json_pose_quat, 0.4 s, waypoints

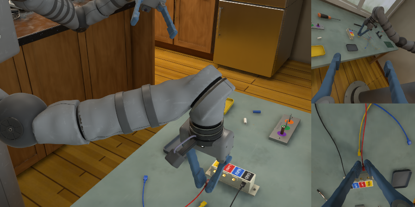R 691 -26 48, 5 14 -99, -95 30 -1, 7. L 438 371 257, 38 -81 -45, -72 -56 40, 124. Camera 748 -556 571, -27 81 -52, 95 31 0
{"right": {"position": [0.691, -0.026, 0.048], "rotation": [0.061, -0.591, 0.803, 0.041], "gripper": 0.007}, "left": {"position": [0.438, 0.371, 0.257], "rotation": [0.378, 0.804, -0.277, 0.367], "gripper": 0.124}}

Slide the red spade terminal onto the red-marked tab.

{"right": {"position": [0.716, -0.002, 0.035], "rotation": [0.084, -0.594, 0.799, 0.046]}}
